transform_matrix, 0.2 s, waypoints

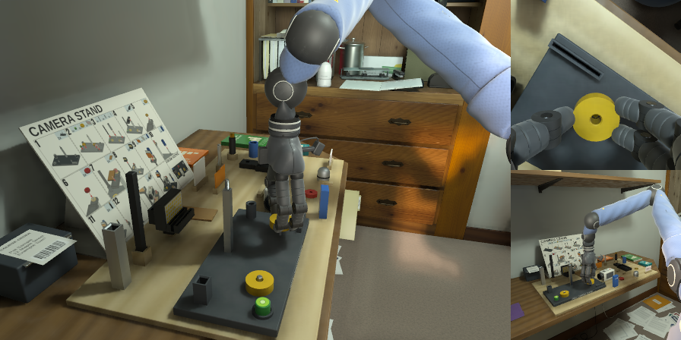R 494 -533 75, 1 1 -100, 32 95 1, 37, tips 0 -32 176, 15 28 177, -15 27 178. Base. Camera 913 -4 461, -51 -77 -39, -83 56 0
matrix: -0.948 0.318 0.009 0.494 0.319 0.948 0.010 -0.533 -0.005 0.012 -1.000 0.075; gripper: 0.037; thumb: 0.000 -0.032 0.176; index: 0.015 0.028 0.177; middle: -0.015 0.027 0.178
base: 0.000 0.000 0.000

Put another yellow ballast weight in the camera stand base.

matrix: -0.948 0.319 0.010 0.494 0.319 0.948 0.011 -0.533 -0.006 0.014 -1.000 0.071; gripper: 0.022; thumb: 0.000 -0.014 0.171; index: 0.015 0.014 0.174; middle: -0.015 0.011 0.173
